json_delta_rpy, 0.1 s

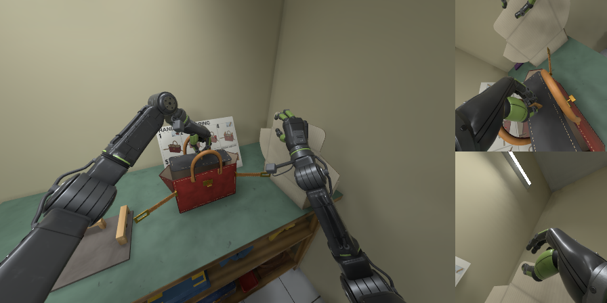R 614 -251 1167, 99 0 -17, 17 1 99, 30, tips 15 24 124, 24 69 125, 6 70 125, -10 40 66, -21 39 59. L 629 39 1059, 10 6 -99, -36 93 2, 1, tips 15 -39 124, 24 -55 126, 7 -56 125, -10 -43 56, -22 -42 51. Base. Camera 113 -10 1371, 85 -9 -52, -11 -99 0

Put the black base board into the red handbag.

{"right": {"grip": 0.32}, "left": {"position": {"x": -0.3, "y": 0.3, "z": -16.4}, "grip": 0.00}}
